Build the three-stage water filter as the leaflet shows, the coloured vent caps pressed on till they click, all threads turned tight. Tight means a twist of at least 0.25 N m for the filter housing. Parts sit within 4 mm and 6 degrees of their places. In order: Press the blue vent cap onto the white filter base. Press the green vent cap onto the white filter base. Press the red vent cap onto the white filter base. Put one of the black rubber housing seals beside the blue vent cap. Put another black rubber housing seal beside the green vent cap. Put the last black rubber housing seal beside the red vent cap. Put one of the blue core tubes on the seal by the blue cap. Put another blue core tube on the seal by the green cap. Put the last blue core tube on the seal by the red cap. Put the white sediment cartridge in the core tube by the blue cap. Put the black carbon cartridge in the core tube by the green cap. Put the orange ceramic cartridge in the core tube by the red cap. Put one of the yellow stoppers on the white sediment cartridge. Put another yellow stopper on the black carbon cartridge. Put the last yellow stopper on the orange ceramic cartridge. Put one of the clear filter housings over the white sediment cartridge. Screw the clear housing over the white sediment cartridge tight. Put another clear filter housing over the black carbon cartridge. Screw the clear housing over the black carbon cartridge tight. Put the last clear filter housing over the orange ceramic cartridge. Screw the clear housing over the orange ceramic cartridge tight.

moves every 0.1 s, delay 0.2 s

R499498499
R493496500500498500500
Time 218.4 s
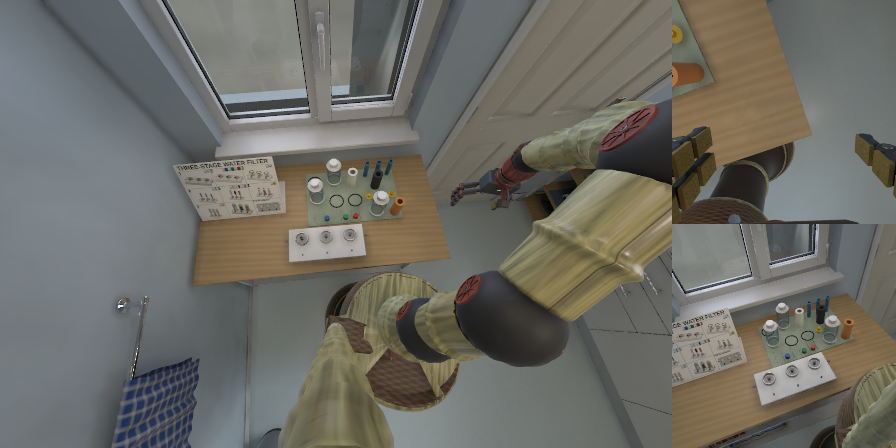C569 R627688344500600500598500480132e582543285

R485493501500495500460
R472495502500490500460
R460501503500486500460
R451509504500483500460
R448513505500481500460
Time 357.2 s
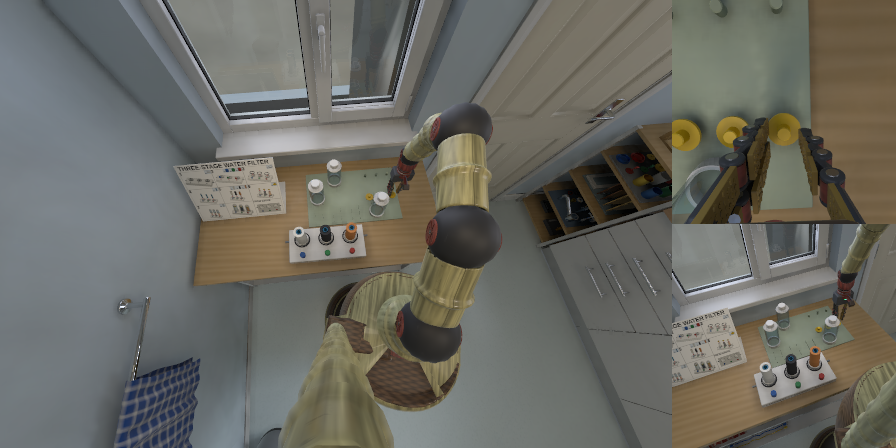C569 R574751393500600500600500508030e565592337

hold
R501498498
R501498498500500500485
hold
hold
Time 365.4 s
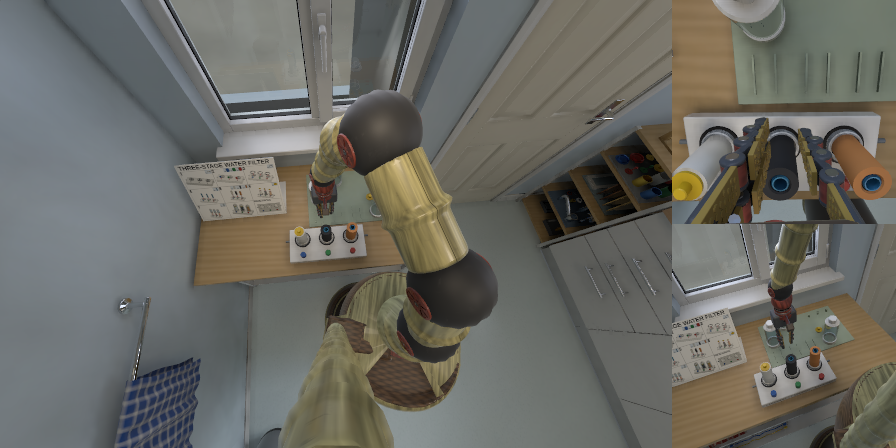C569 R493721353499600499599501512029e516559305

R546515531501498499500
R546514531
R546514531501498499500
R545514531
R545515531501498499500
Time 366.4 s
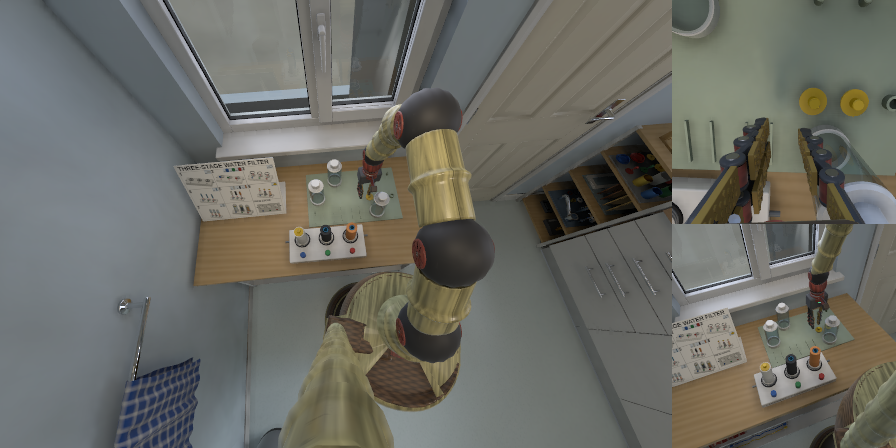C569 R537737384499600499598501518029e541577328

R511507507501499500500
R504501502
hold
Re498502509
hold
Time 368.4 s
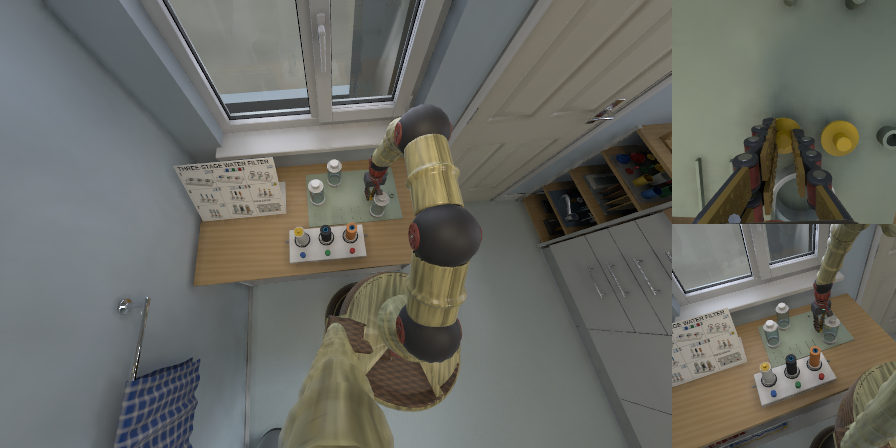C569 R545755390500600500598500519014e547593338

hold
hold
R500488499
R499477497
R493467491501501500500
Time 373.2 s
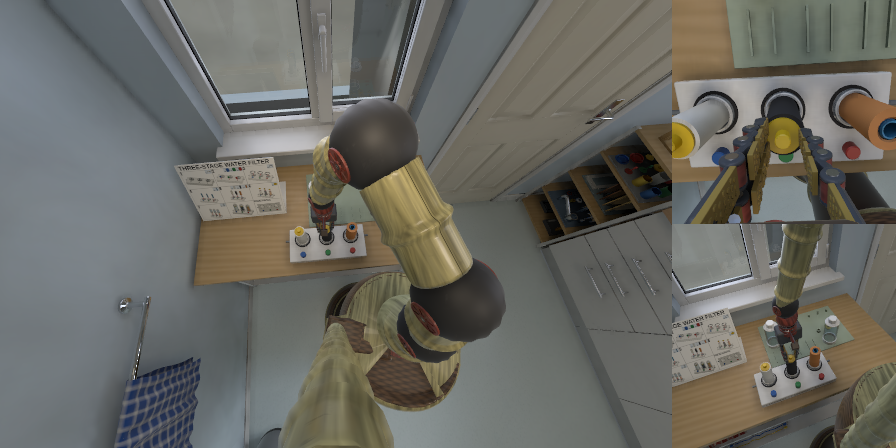C569 R490723334500600500600500508030e513557299

R502479503
R505476517
R510482533
R516494545
R520505550
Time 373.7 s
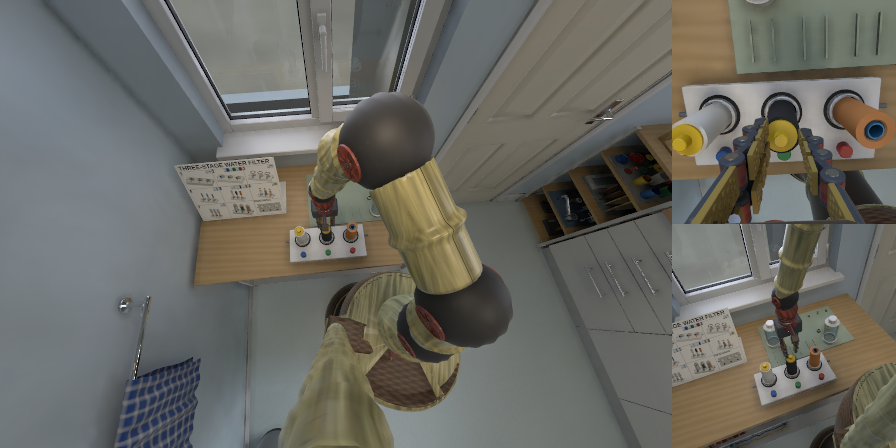C569 R491716339500600500600500509030e516553297

R523512550
R526515546
R529516542
R533517540
R537518538
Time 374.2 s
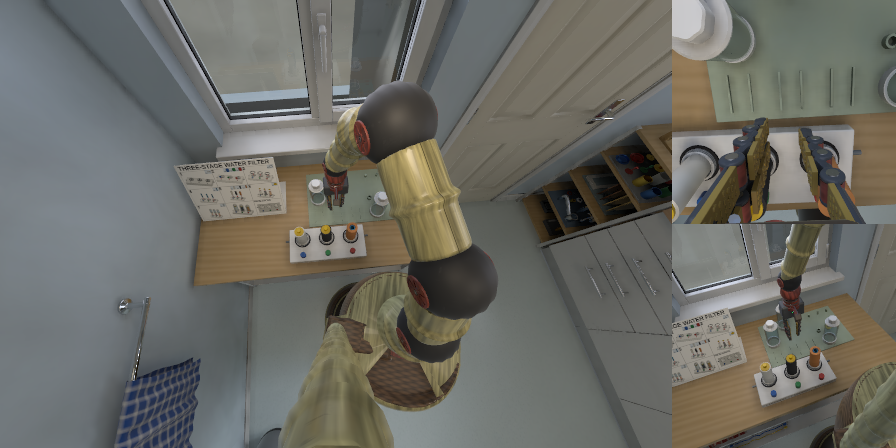C569 R502721362500600499600500508030e522560310

R540519535
R542519531
R545519527
R548518522
R550518519
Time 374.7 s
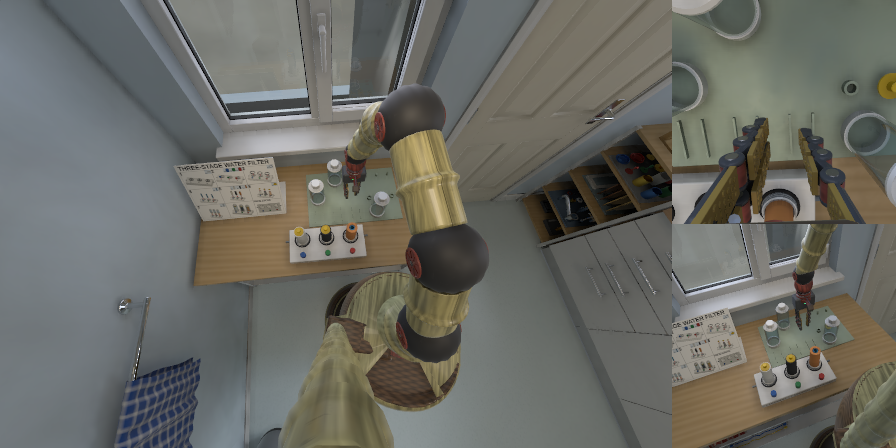C569 R521731381500600499600500508030e532572323

R551518515
R551518512
R549518508501500500500
R546517506
R537515502
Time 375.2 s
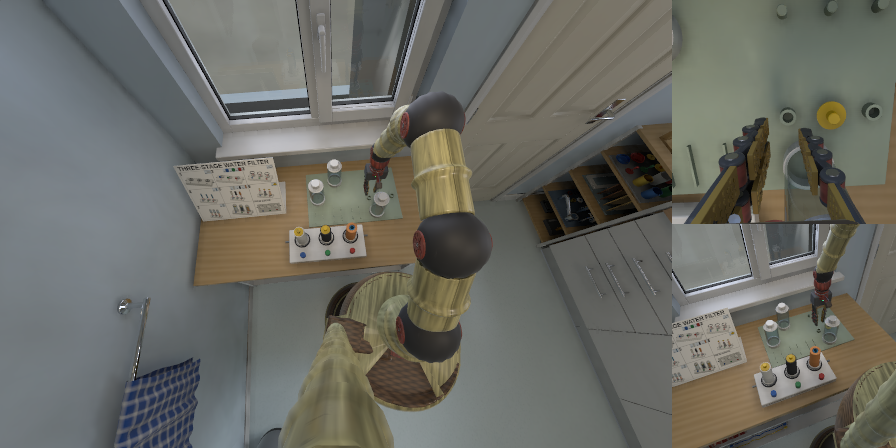C569 R546741390500600499600500508030e546582332

R526512501
R513506499
hold
hold
hold
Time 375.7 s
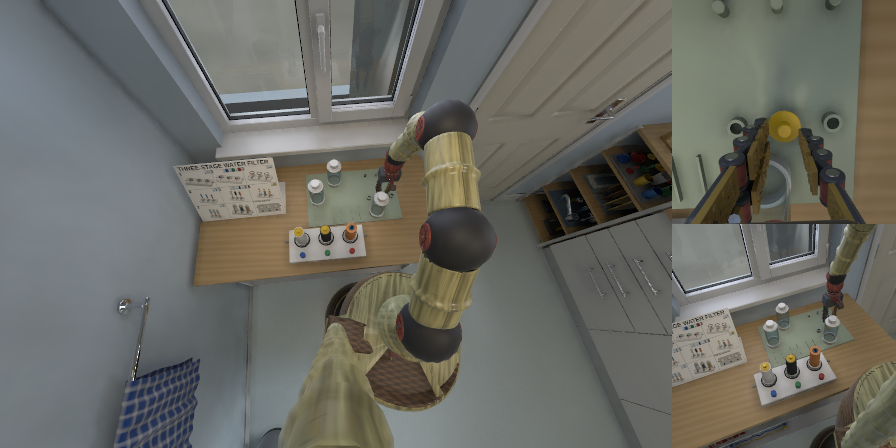C569 R559748391499600500600501509030e556588335

hold
R501507499
R501514499500500500477
R501517498
R500513499
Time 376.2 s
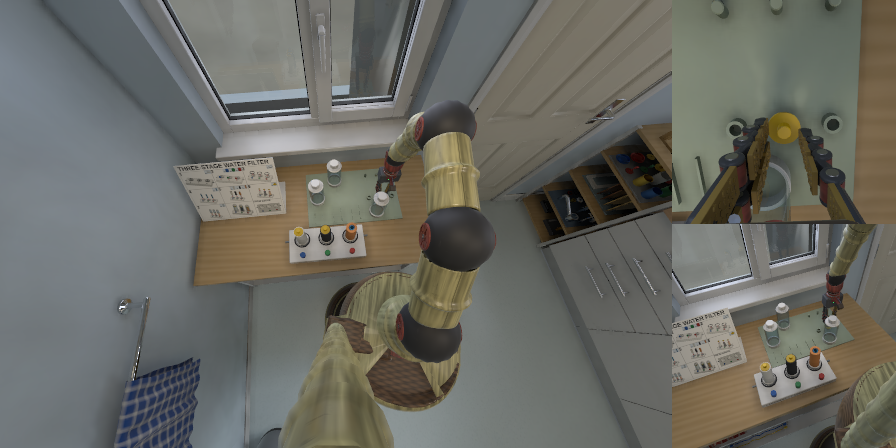C569 R559750391500600500600500508030e556589336

R500507498
hold
hold
R501498499501500500485
hold
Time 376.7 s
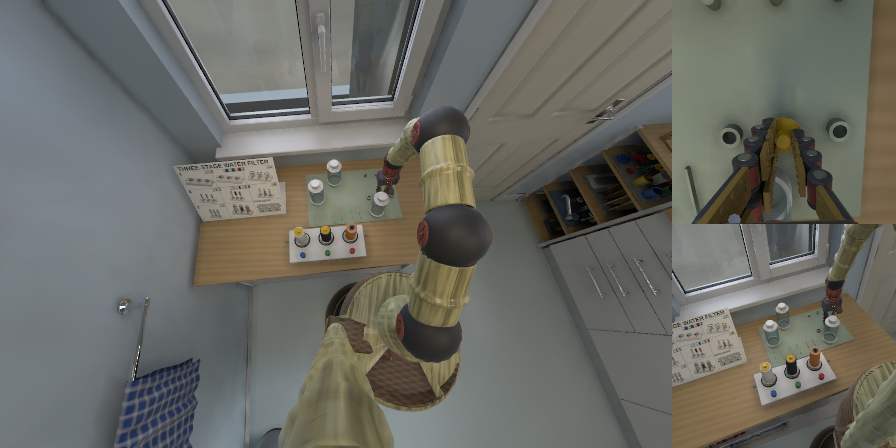C569 R559755391500600500600500509014e556594337

R501499499500500500500
hold
hold
Re499501506
hold
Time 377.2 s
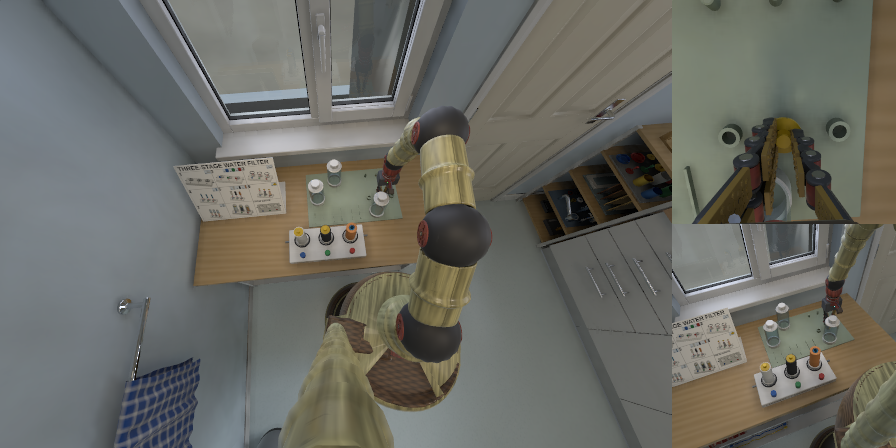C569 R559755391500600500600500509013e556594337

hold
hold
R500487499
R500475499
R501460499
R501453497
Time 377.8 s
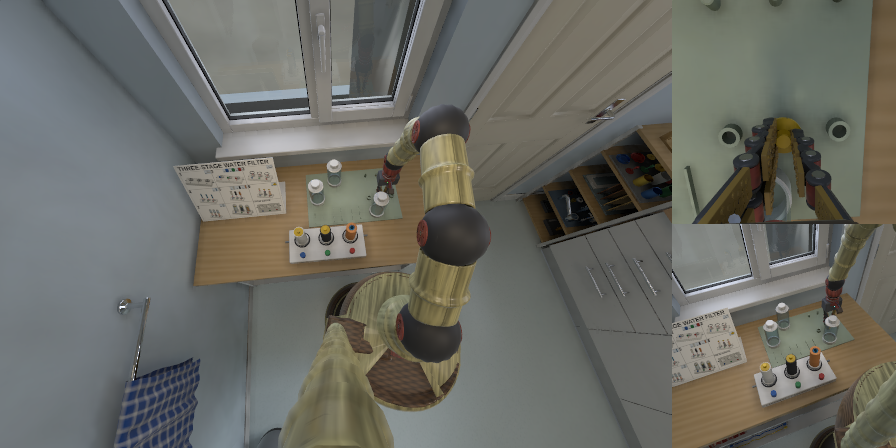C569 R559754391500600500600500509013e556593337

R501445499
R500443499
R500441498
R497443494
R489451483
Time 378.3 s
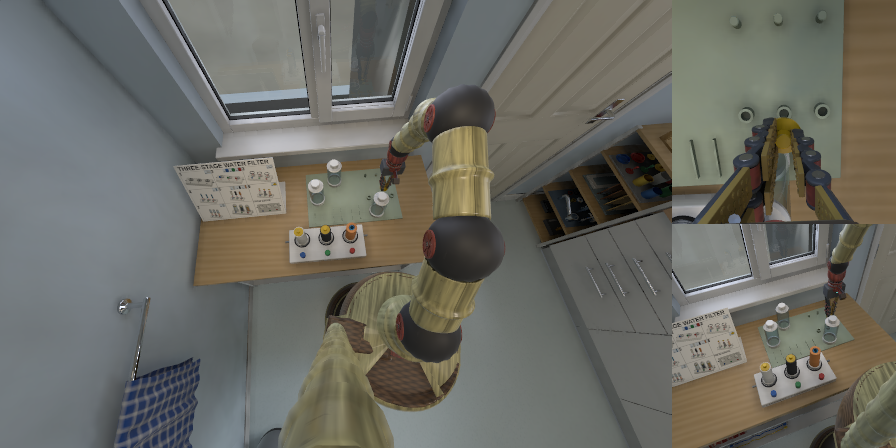C569 R559727391500600501600500509013e555571326

R479461470
R472475460
R468486455
R467497453
R467501454
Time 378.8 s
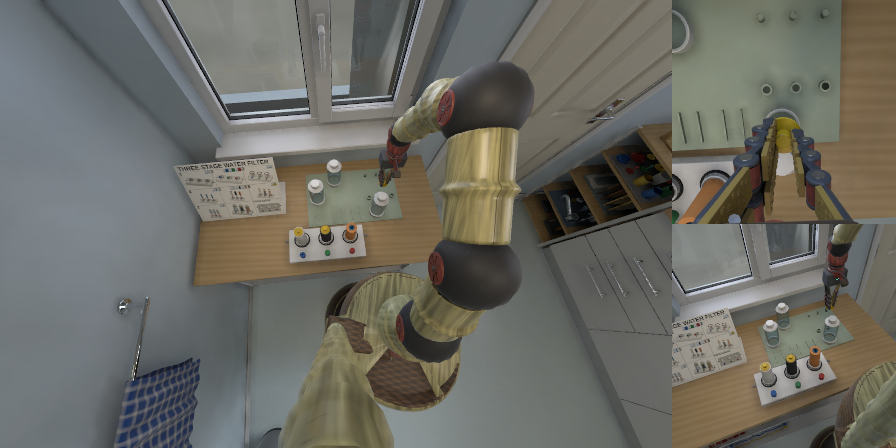C569 R550708379500600501600500508013e549555312

R467503454
R467503453
R467504452
R468506453
R469508456
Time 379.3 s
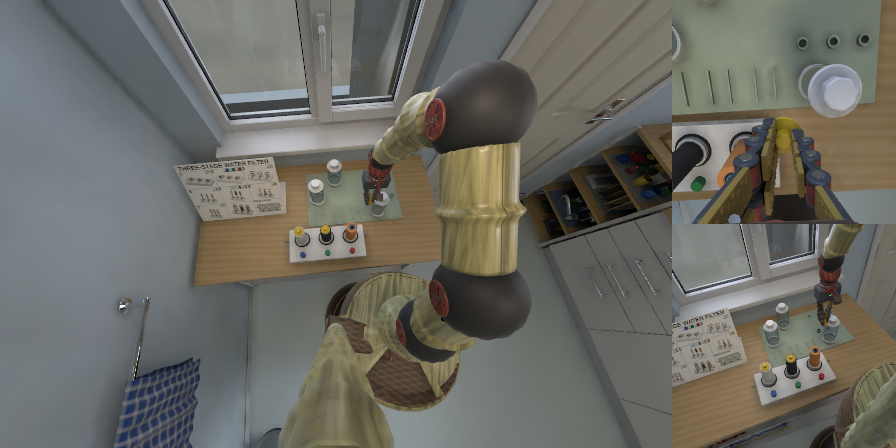C569 R535709359501600501600499508013e542550303

R472510461
R479513470
R487513480
R494509490
R499503496
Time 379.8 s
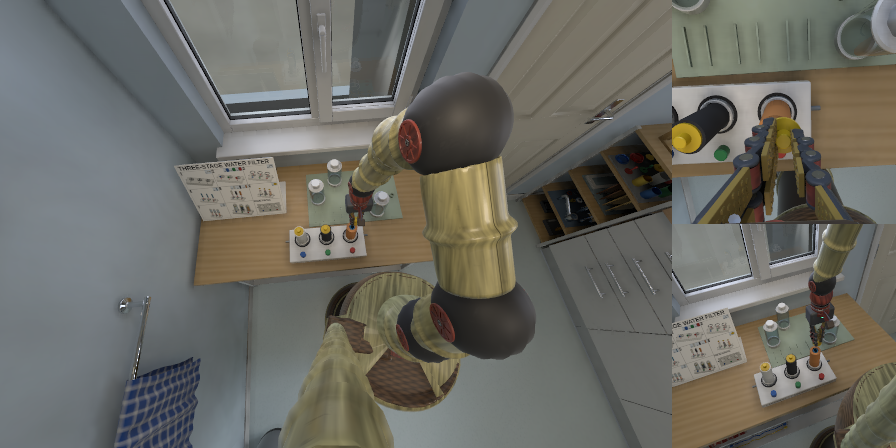C569 R520714339501600501600499509013e533549298

hold
hold
hold
R500502499
R500506499
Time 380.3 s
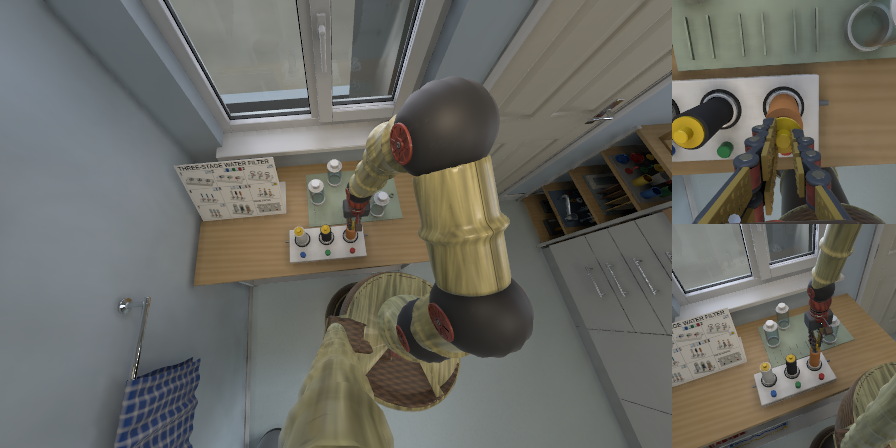C569 R519717336500600500600500508013e531550298

R501509499
R501509499
R501509499
R501507499
R501504499
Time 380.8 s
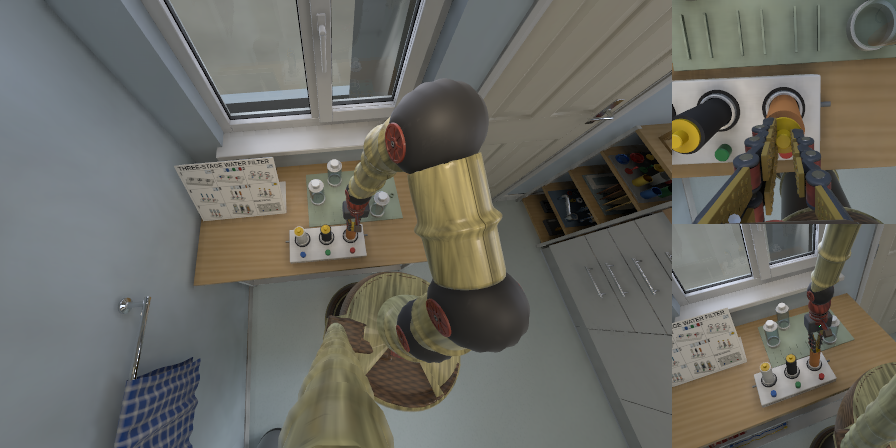C569 R519720337500600500600500509013e531553301

hold
hold
R500500498500499500517
hold
hold
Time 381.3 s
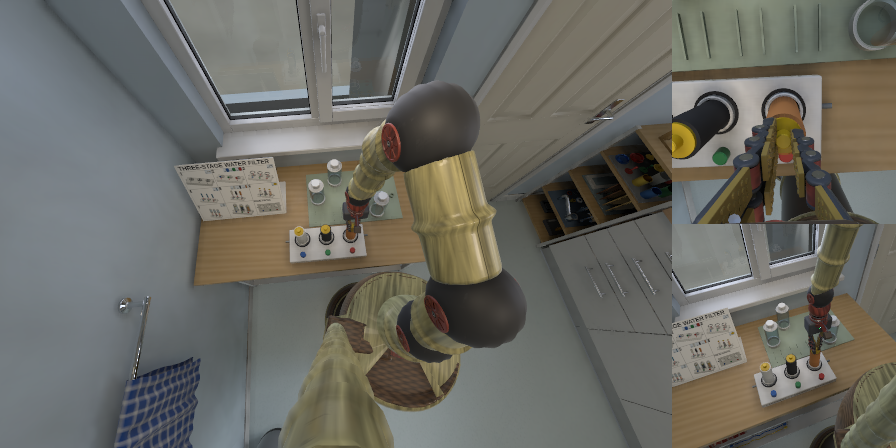C569 R518723337500600500600500508013e530555303

hold
hold
R501498499
hold
hold
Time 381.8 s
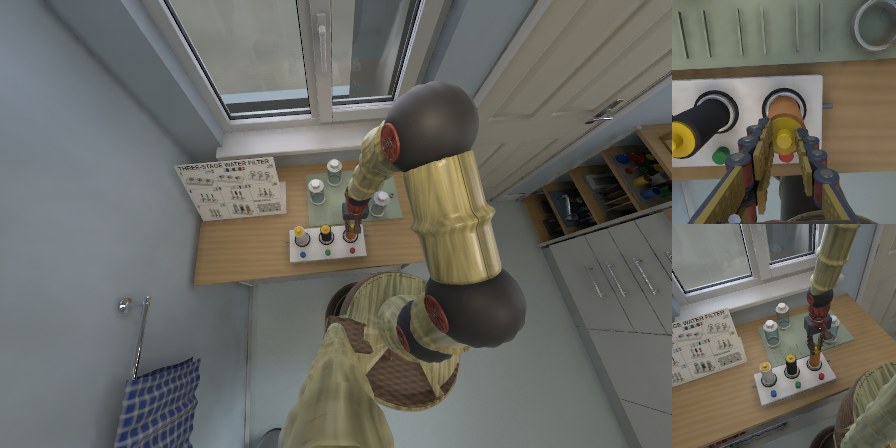C569 R518723337500600500600500509027e530555303

R502493499
R503483500500498500500
R506477505500491500500
R512478511500480500500
R518484516500471500500
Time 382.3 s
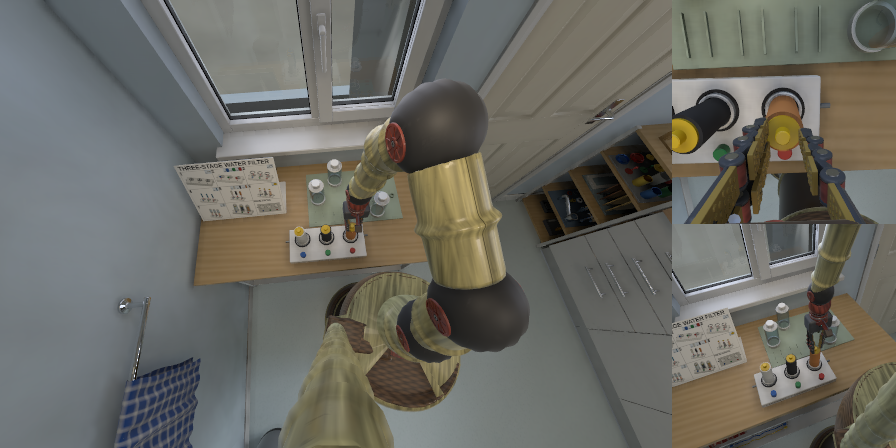C569 R519719337500600500599500512030e531553300

R521489520500466500500
R522492520500465500528
R521494520500465500500
R521494519501465499500
R521495519501464499500
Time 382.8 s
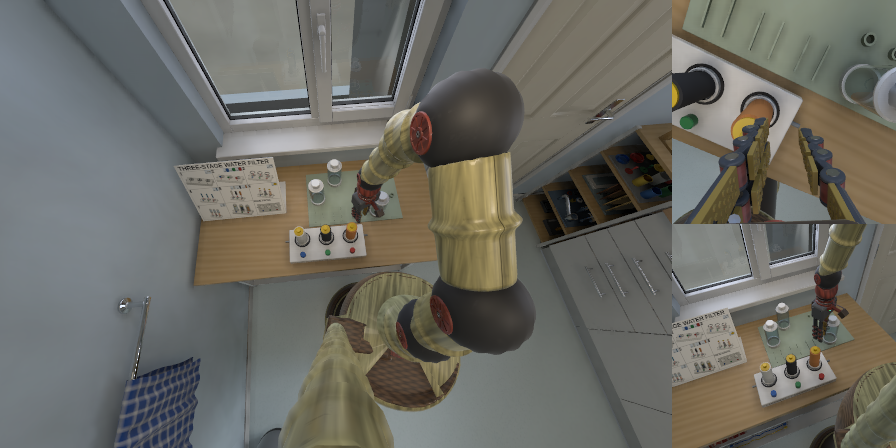C569 R528713346499600499580501560030e537549300

R521496519501464500500
R521496520500465500500
R522497519500465499500
R522497520501465499500
R521497519501465500500
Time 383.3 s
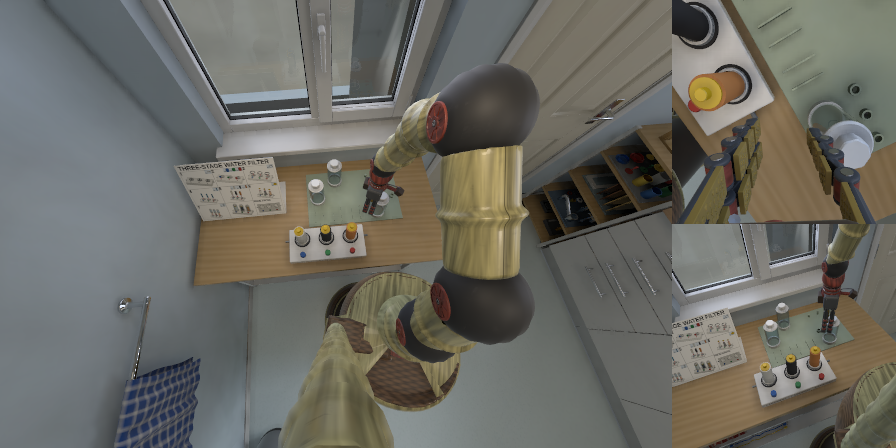C569 R538711357499600499530501595052e543551304

R521497519501465500500
R521499518500465500500
R519500518501467500500
R517502516501472500500
R513504512501478499500
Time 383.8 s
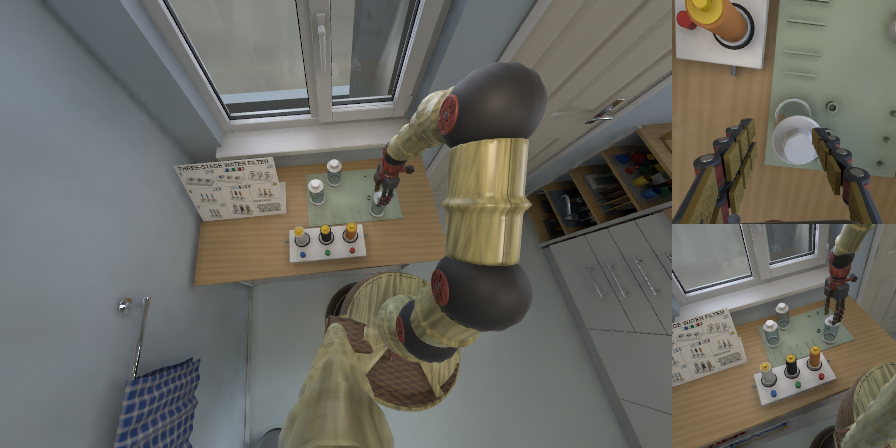C569 R548711367499600499469501595058e549553308

R509504506500486499500
hold
R501498500
hold
hold
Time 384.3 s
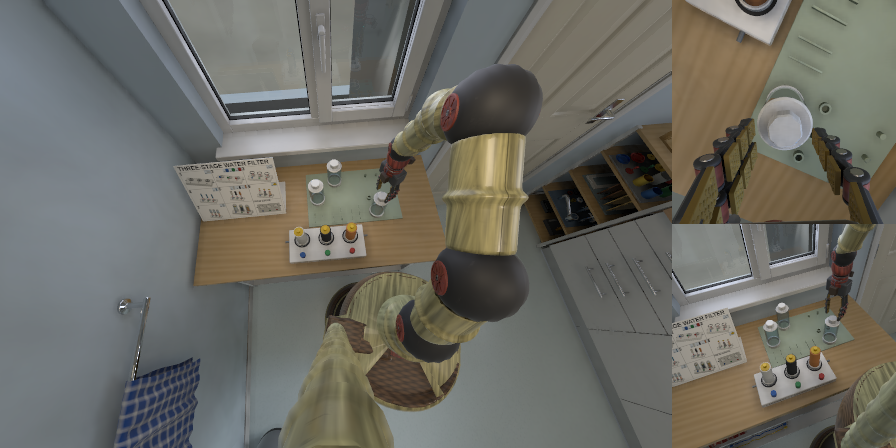C569 R553713371500600499444500583058e552556312

R501502499501497500500
R501505499501494500500
R501511499500493500500
R500515500500493500460
R500517499500496500460
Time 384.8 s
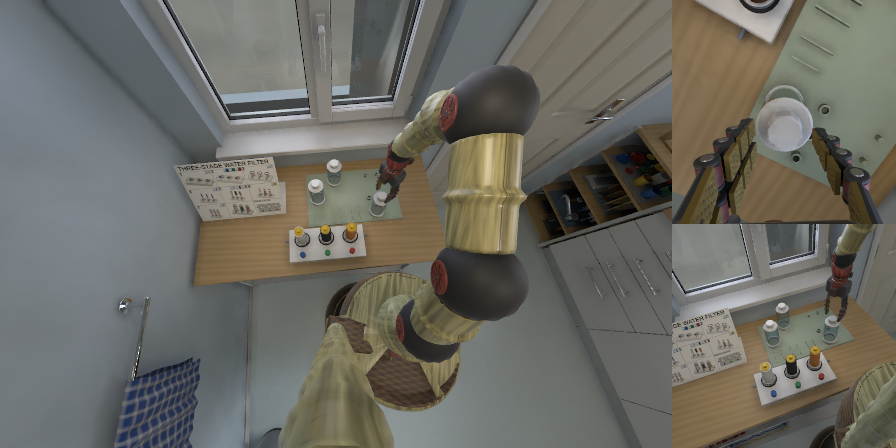C569 R553715371500600500440500580058e552557313

R500514499500498500460
R501507498
R501501498
R501498498501500501460
R501498498501500501460
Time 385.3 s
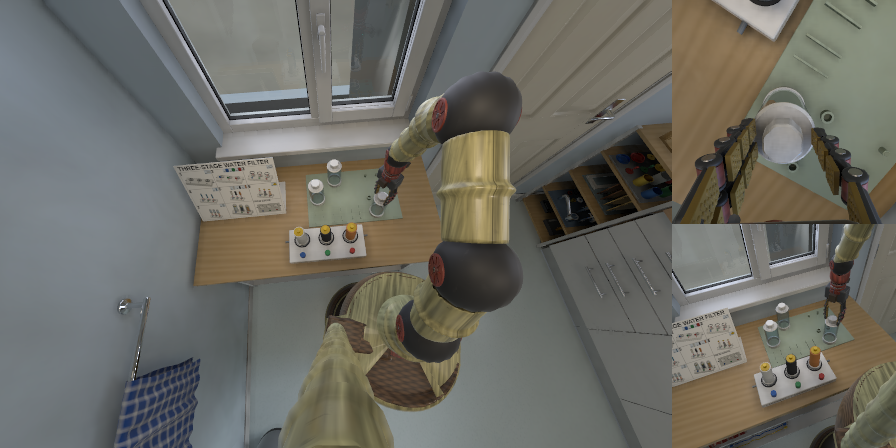C569 R553722371500600500436501577054e552562317

R501499499500500500460
R501499499500500500490
R501499499500500500490
R501499499500500500490
hold
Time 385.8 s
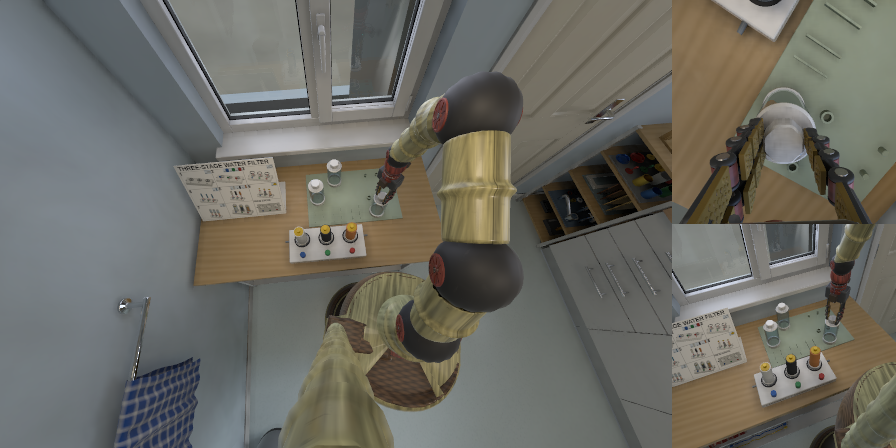C569 R553722371500600500436500577040e552562317

hold
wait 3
R497489499
R492480500500497500500
R479472503501492500500
R466472503500488500500
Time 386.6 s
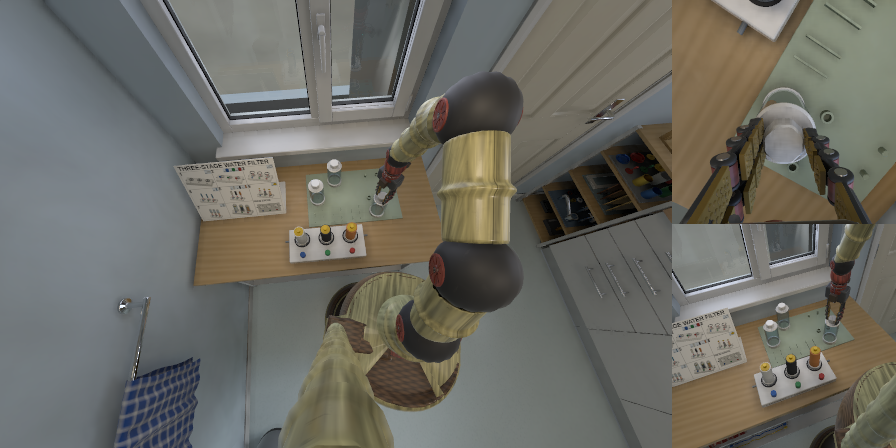C569 R552721371500600500436500577040e551561316

R455472504500485500500
R451474503500482500500
R450476500500481501500
R450475497500480501500
R450474494500480501500
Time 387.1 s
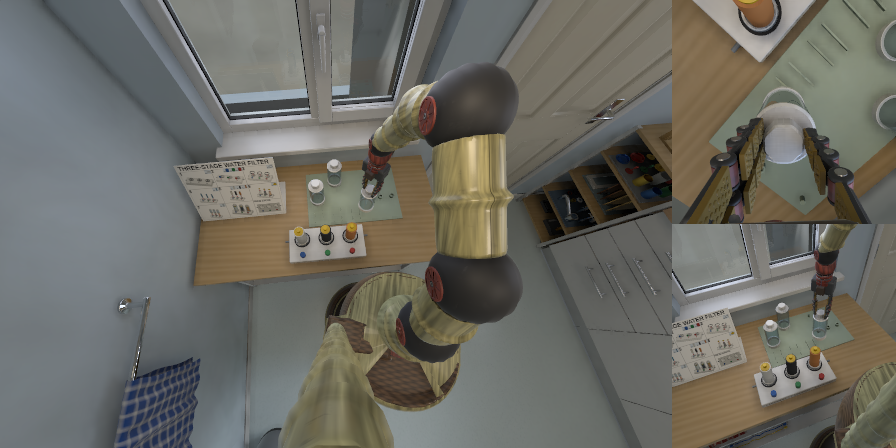C569 R535708373501600500421501561040e542554310

R450475490500480501500
R451475487500479501500
R452475484500479501500
R453475480499479501500
R454475477499479501500
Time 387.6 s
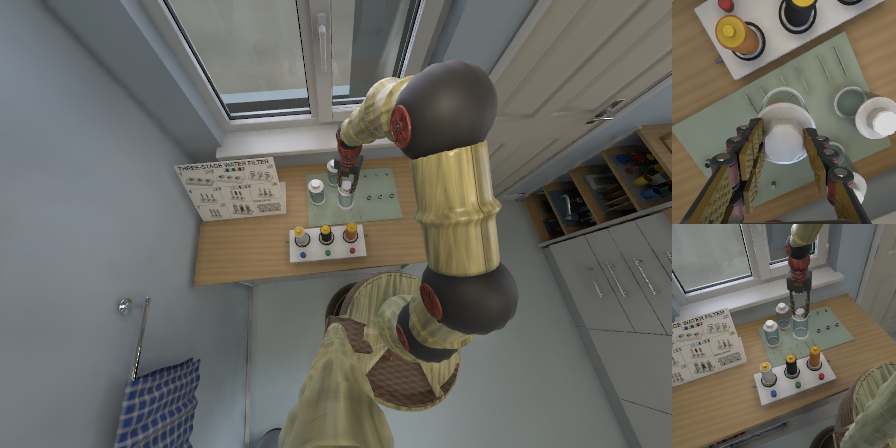C569 R509697370501600500405500530040e531549302

R456475474500479501500
R458475471500479501500
R460475467500480501500
R462475465499480501500
R464478461499480501500
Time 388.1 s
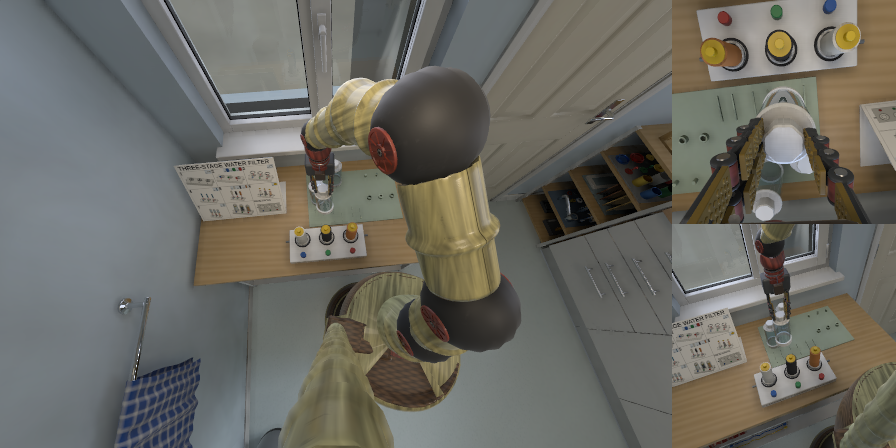C569 R486685359500600501400501494040e524543291

R466481459499480501500
R469486459499481500500
R473491461499483500500
R481502469499488501500
R489509480500492501500
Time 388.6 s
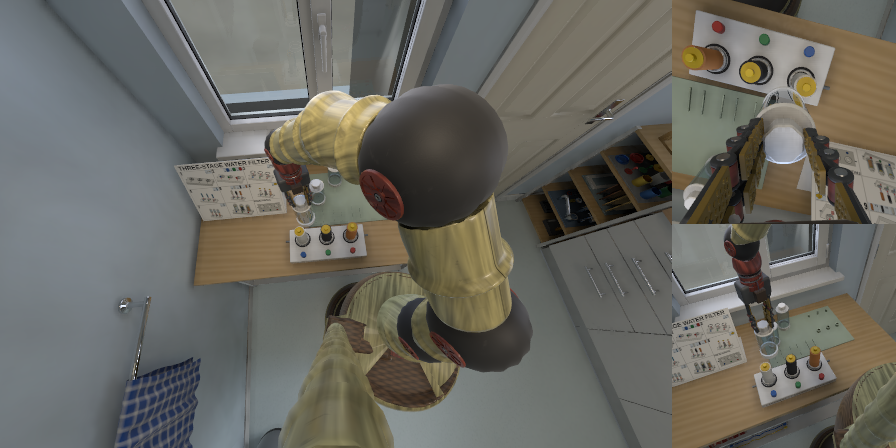C569 R468676341500600500408500460040e520538278

R496508491
hold
Re494500506
R501498498
hold
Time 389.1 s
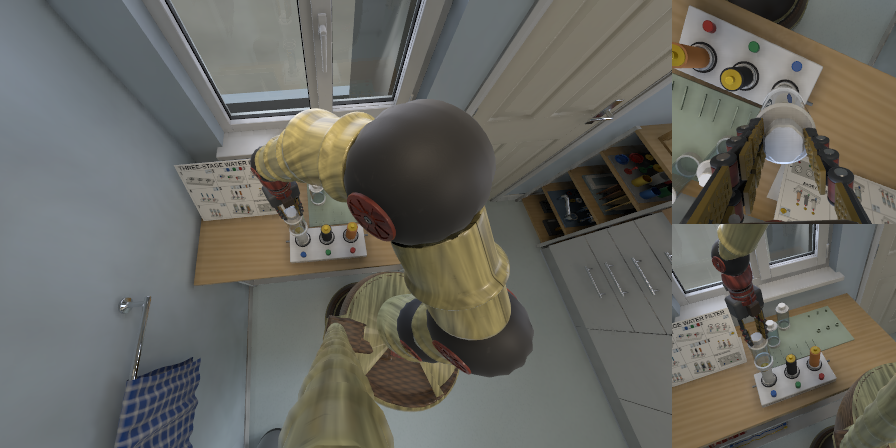C569 R462678332500600500414500448040e518538276

hold
hold
R501503498
R501509498
R501516497
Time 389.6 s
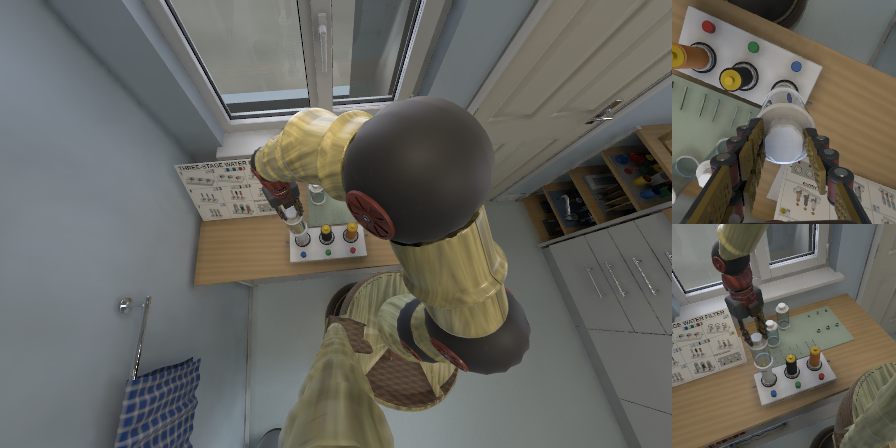C569 R462678332500600500414500449040e517538276

R500520499
R501528498
R501536498
R501540498
R501540499
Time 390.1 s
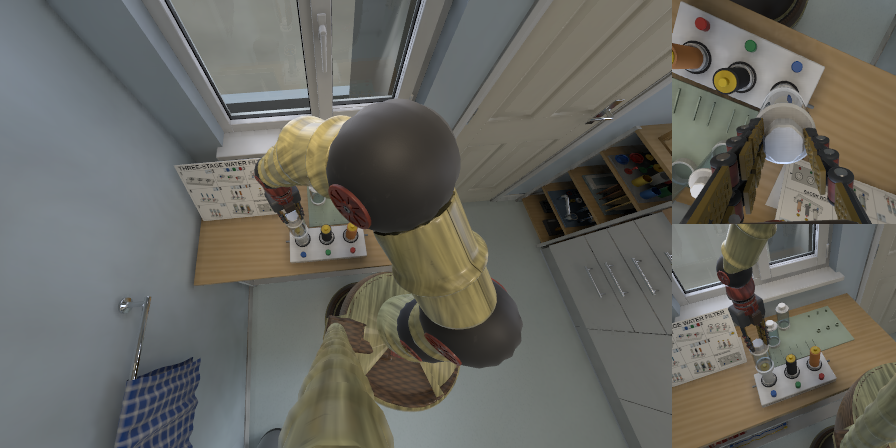C569 R462688332500600500414500449040e513542280

R501534499
R502526498
R502517498
R502510498
R501506499
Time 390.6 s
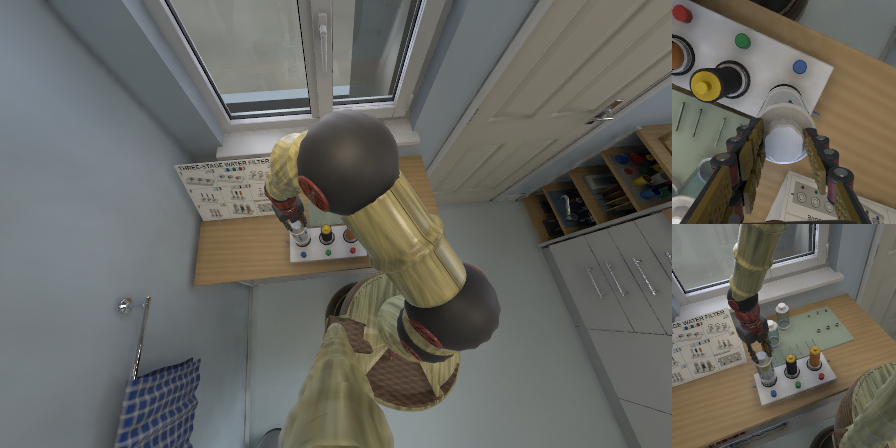C569 R462707331500600500414500449040e505552288

R500504499
R500503499
hold
hold
R501502499500524500500
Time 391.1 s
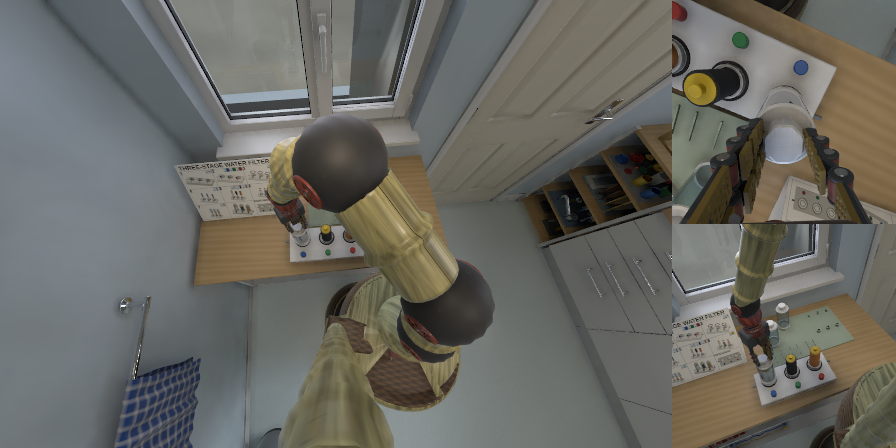C569 R461711332500600500414500449040e503554290

R501501499500549500500
R501501499500562500500
R501501499500563500500
R501501499500563500500
R501500499500563500500
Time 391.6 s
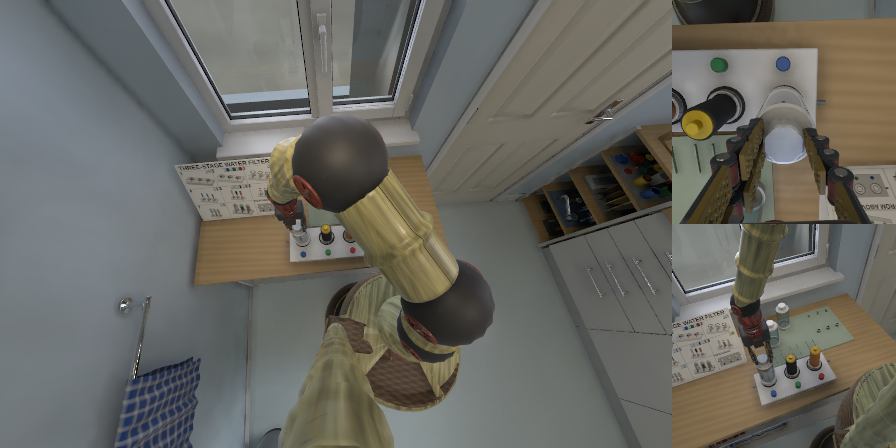C569 R462711332500600500401500510040e503554290

R501500499500564500500
R501500499500564500500
R501500499500563500500
R502500499500563500500
R502500499500563500500
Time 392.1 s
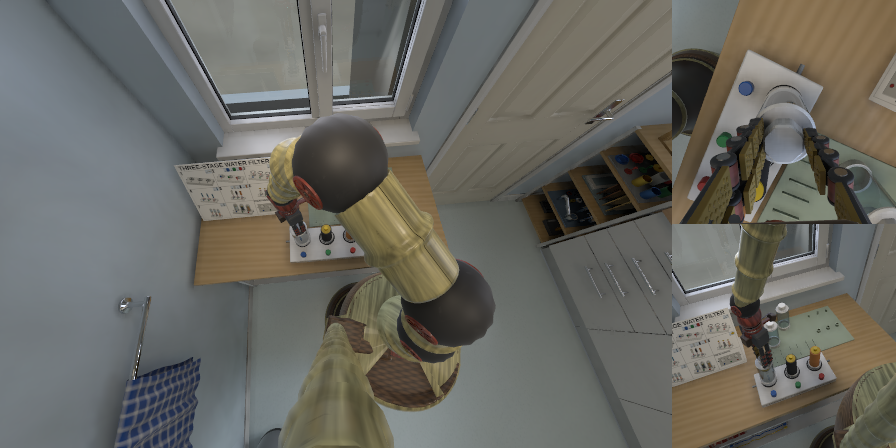C569 R462711332500600500454500589040e503554290

R502500499500564500500
R502500498500563500500
R502500498500563500500
R502500498500563500500
R502500498500564500500
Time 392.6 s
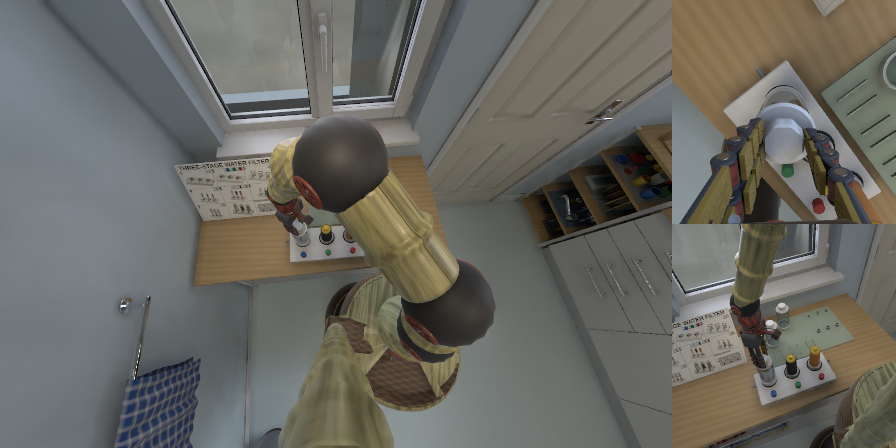C569 R462711332500600500558500581040e503554290

R502500498500564500500
R502500498500563500500
R501500498500563500500
R501500498500563500500
R501500498500564500500
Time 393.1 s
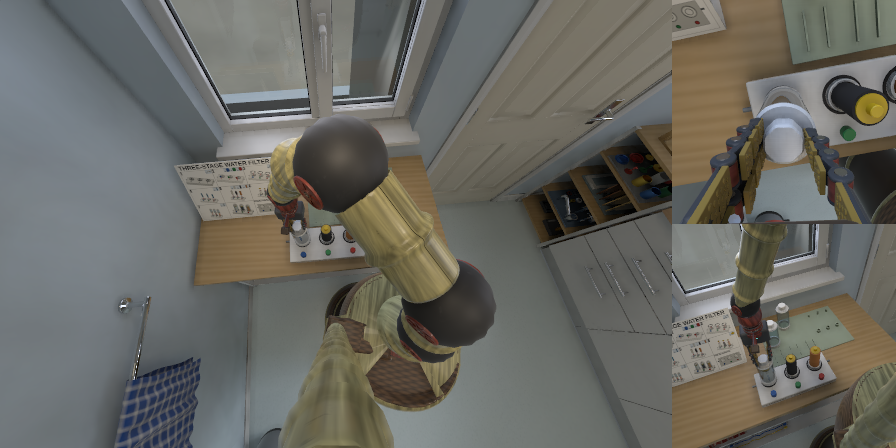C569 R462712332500600500599500485040e503554290

R501500498500564500500
R501499498500563500500
R501499498500563500500
R501499498500563500500
R500500498500559500517
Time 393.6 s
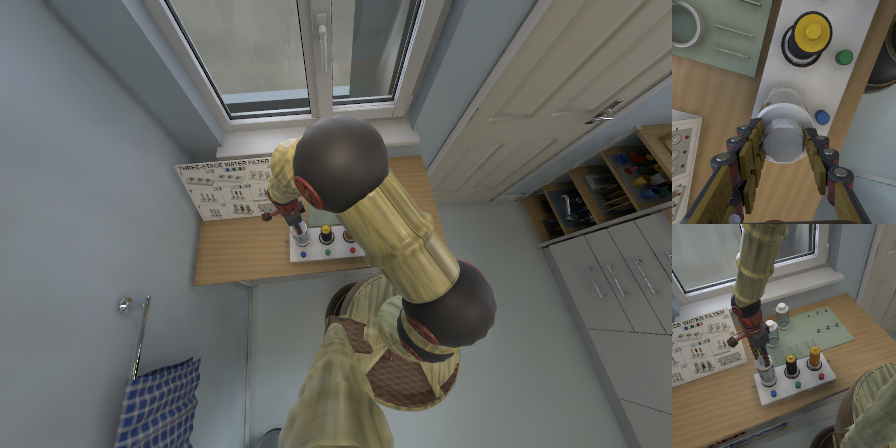C569 R462712332500600500531500405040e503555290

R500500498500538500500
R501500498500516500500
hold
R501499499
hold
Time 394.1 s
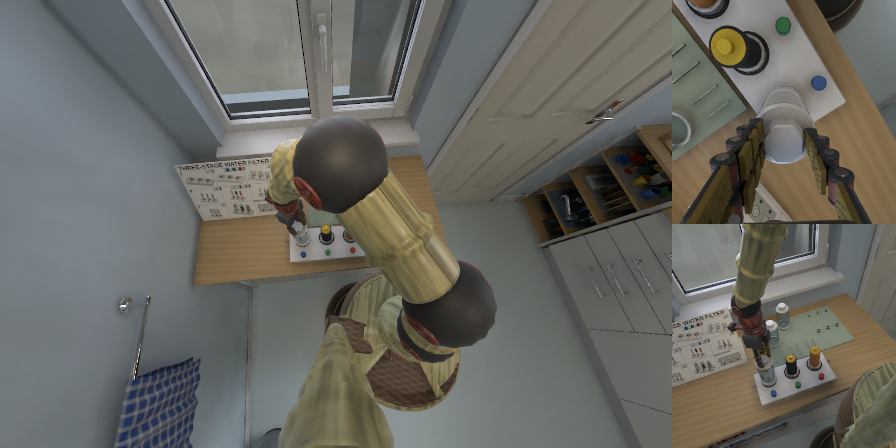C569 R462712332500600500454500411043e503555290

R501497499500496500500
R501496499500476500500
R500495499500454500500
R500496499500441500500
R501497499500439500500
